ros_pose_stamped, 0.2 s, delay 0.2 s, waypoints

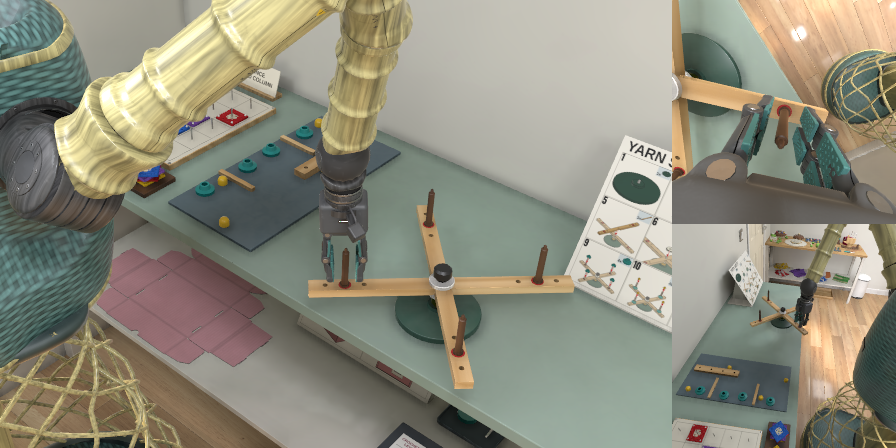R 504 -288 123, 3 -3 -100, -80 60 -4, 38. Base. Camera -237 -1224 1109, 49 63 -60, 80 -59 2
pose: {position: {x: 0.5037, y: -0.2880, z: 0.1228}, orientation: {x: -0.445, y: 0.895, z: -0.019, w: 0.009}}
gripper: {position: 0.0378}
base: {forward: 0.0000, left: 0.0000, turn_left: 0.000}

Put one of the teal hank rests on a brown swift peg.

pose: {position: {x: 0.5074, y: -0.2742, z: 0.2019}, orientation: {x: -0.445, y: 0.895, z: -0.019, w: 0.009}}
gripper: {position: 0.0410}
